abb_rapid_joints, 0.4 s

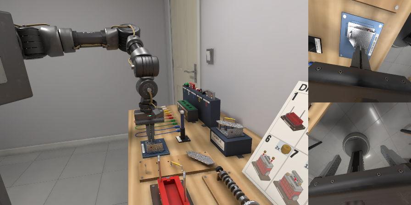R joints 146 17 -127 138 -41 25 -156, 354 -155 298, 0 0 -100, 0 -100 0, 110. L joints 94 44 -123 103 -60 -4 -97, 484 344 27, 0 0 -100, -90 -44 0, 2. Torso joints 771. Base. Camera 721 -258 358, -32 91 -27, 95 31 -8
T_ROB_R: MoveAbsJ [145.7,17.3,-127.1,137.8,-41.2,25.0,-156.2], vmax, fine, tool0;
T_ROB_R: g_MoveTo 110.0;
T_ROB_L: MoveAbsJ [93.9,44.0,-122.7,103.0,-60.0,-3.6,-96.6], vmax, fine, tool0;
T_ROB_L: g_MoveTo 2.3;
Set_torso [771.2];
Set_base [0.0,0.0,0.0];

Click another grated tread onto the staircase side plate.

T_ROB_R: MoveAbsJ [145.9,17.4,-127.0,137.9,-41.2,25.1,-156.1], vmax, fine, tool0;
T_ROB_L: MoveAbsJ [94.0,44.2,-122.7,103.6,-60.2,-3.8,-96.3], vmax, fine, tool0;
T_ROB_L: g_MoveTo 17.0;
Set_base [-0.1,0.0,0.0];
